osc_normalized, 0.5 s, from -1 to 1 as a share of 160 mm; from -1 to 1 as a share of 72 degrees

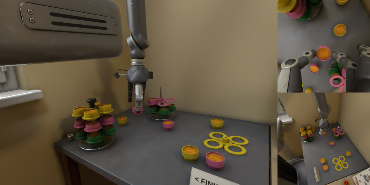R 489 171 109, -6 6 -100, 73 68 0, 42, tips 0 -35 176, 30 106 171, 0 31 178, -30 108 170. Camera -59 -277 324, 76 61 -22, 61 -79 -8

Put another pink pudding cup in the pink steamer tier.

[0.223, -0.375, 0.525, 0.003, -0.005, 0.125, 0.63, 0.000, 0.000, 0.000, 0.000, -0.036, 0.015, 0.000, 0.000, 0.000, 0.000, -0.050, 0.024]
